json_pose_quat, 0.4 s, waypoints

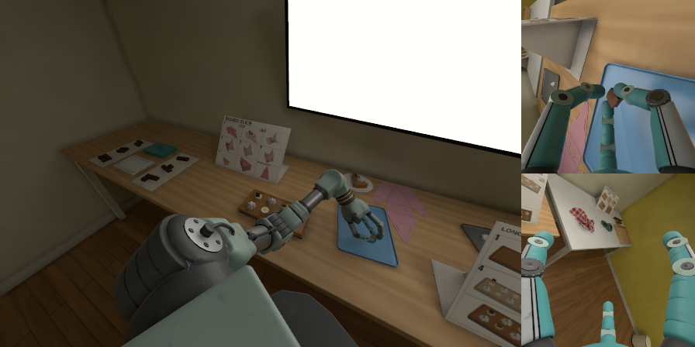R 258 -470 580, 84 -45 -29, -32 -86 40, 142, tips 0 -82 147, 71 41 147, -71 41 147. L 598 141 73, 17 -79 -59, -91 11 -41, 16, tips 0 17 146, 12 -7 144, -15 -9 146. Base. Head 56 37. Camera 74 72 620, 44 66 -61, 83 -56 0
{"right": {"position": [0.258, -0.470, 0.580], "rotation": [0.264, 0.803, -0.027, 0.533], "gripper": 0.142, "thumb": [0.000, -0.082, 0.147], "index": [0.071, 0.041, 0.147], "middle": [-0.071, 0.041, 0.147]}, "left": {"position": [0.598, 0.141, 0.073], "rotation": [0.184, 0.521, -0.723, 0.415], "gripper": 0.016, "thumb": [0.000, 0.017, 0.146], "index": [0.012, -0.007, 0.144], "middle": [-0.015, -0.009, 0.146]}, "base": [0.000, 0.000, 0.000], "head": [0.981, 0.653]}

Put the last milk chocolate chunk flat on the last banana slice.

{"right": {"position": [0.258, -0.469, 0.581], "rotation": [0.264, 0.804, -0.027, 0.533]}, "left": {"position": [0.531, 0.240, 0.087], "rotation": [0.150, 0.577, -0.680, 0.428], "gripper": 0.000, "thumb": [0.000, 0.011, 0.144], "index": [0.008, -0.004, 0.143], "middle": [-0.010, -0.005, 0.143]}}
